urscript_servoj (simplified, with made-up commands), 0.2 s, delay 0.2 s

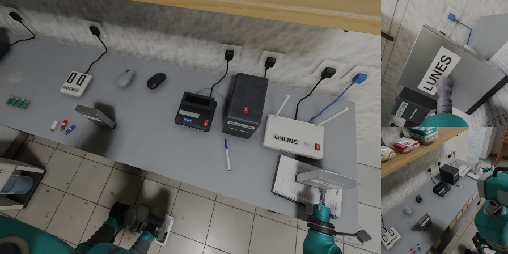R joints 57 79 -59 33 -142 -57 106, 438 -673 104, 100 0 3, 2 -69 -72, 40. Torso joints 380. Camera 300 -317 725, 34 17 -93, 29 -95 -7
servoj([1.0027, 1.3711, -1.0313, 0.5837, -2.4771, -0.9959, 1.8528])
rq_move(0)
set_torso([0.380])

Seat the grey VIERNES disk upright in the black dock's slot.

servoj([0.6793, 1.6288, -1.1030, 1.1216, -1.8974, -1.0137, 1.4127])
